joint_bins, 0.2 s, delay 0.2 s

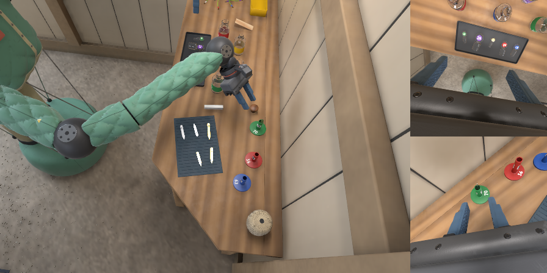R joints 87 22 -78 68 -139 86 -108, 1094 -157 123, 59 -34 -73, -49 -87 1, 36. L joints 91 33 -65 84 87 -116 51, 868 179 255, 0 0 -100, 0 -100 0, 110. Torso joints 535. Camera 963 -695 880, -1 45 -89, 99 11 5

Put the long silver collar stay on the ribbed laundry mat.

128 127 128 126 128 126 127 84 128 128 128 128 128 128 128 255 128
